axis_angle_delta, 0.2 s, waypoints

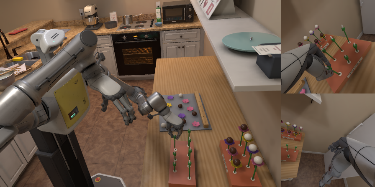R 464 -199 1348, 0 0 -100, 95 -32 0, 104, tips 9 -10 133, 25 112 135, 7 113 135, -11 113 131. L 600 122 952, 0 0 -100, -98 21 0, 5, tips 16 -34 134, 17 -61 136, 7 -48 69, -11 -47 61. Base. Camera 754 -713 1776, -31 79 -53, 95 30 -11

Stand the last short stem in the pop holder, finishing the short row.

right position: 0.0 0.0 0.0; rotation: 0.55 0.02 0.84 0.5; thumb: 0.0 0.0 0.0; index: 0.0 0.0 0.0
left position: 0.2 -0.2 -0.7; rotation: 0.42 -0.91 -0.02 1.0; gripper: 0.0; thumb: -0.1 -0.8 -0.2; index: 0.1 0.7 -0.3; middle: 0.0 0.0 -0.1; ring: 0.0 0.0 0.0
base: 0.0 0.0 0.0
